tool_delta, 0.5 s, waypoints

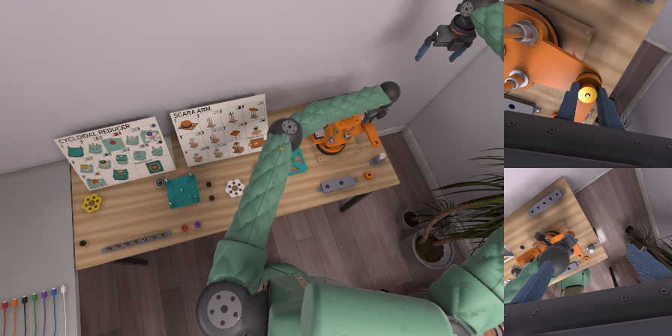R 646 812 722, 0 100 0, 100 0 -3, 110. L 534 1159 674, 1 100 1, 91 -1 42, 27. Base. Camera 1329, 0 94 35, 100 0 0

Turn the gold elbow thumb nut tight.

R500500500 L500499500500500510490 B500500500
